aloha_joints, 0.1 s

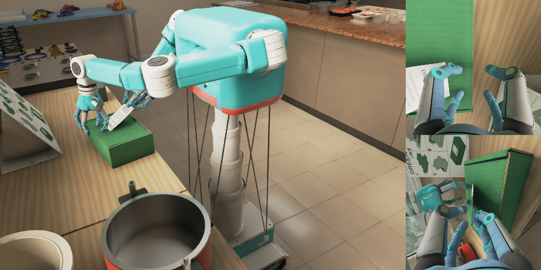R joints 37 17 -63 138 -17 -114 -72, 371 -64 136, 85 8 -52, -43 67 -60, 16, tips 0 -23 123, 5 0 123, 0 6 122, -23 0 123. L joints 86 5 -69 54 75 -87 -65, 516 -54 95, 10 0 -99, 62 78 6, 60, tips 0 37 123, 35 0 123, 0 -36 123, -37 0 123. Torso joints 480. Base. Camera 650 982 607, -41 -76 -50, -87 50 -4
[1.501, 0.087, -1.196, 0.936, 1.308, -1.519, -1.127, 0.47, 0.000, 0.037, 0.123, 0.035, 0.000, 0.123, 0.000, -0.036, 0.123, -0.037, 0.000, 0.123, 0.640, 0.293, -1.107, 2.406, -0.295, -1.986, -1.258, 0.13, 0.000, -0.023, 0.123, 0.005, 0.000, 0.123, 0.000, 0.006, 0.122, -0.023, 0.000, 0.123, 0.480, 0.000, 0.000, 0.000]

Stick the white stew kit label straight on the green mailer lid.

[1.488, 0.090, -1.204, 0.946, 1.296, -1.501, -1.120, 0.49, 0.000, 0.036, 0.123, 0.041, 0.000, 0.125, 0.000, -0.038, 0.123, -0.037, 0.000, 0.123, 0.639, 0.295, -1.104, 2.404, -0.292, -1.983, -1.258, 0.01, 0.000, -0.023, 0.123, -0.010, 0.000, 0.114, 0.000, -0.007, 0.115, -0.023, 0.000, 0.123, 0.480, 0.000, 0.000, 0.000]
